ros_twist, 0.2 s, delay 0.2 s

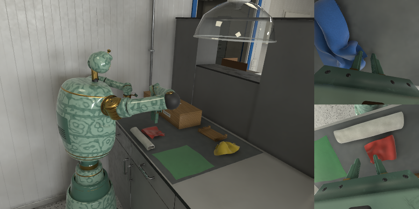R 371 -227 1042, -1 0 -100, 23 97 0, 39. L 484 249 922, 1 2 -100, -35 -94 -2, 26. Base. Camera -532 -1219 1644, 64 69 -34, 74 -67 5

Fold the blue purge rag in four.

right_twist: {linear: {x: 0.000, y: 0.000, z: 0.000}, angular: {x: 0.00, y: 0.00, z: 0.00}}
right_gripper: {position: 0.039}
left_twist: {linear: {x: 0.002, y: 0.012, z: -0.012}, angular: {x: 0.00, y: 0.00, z: 0.00}}
left_gripper: {position: 0.026}
cmd_vel: {linear: {x: 0.000, y: 0.000}, angular: {z: 0.00}}
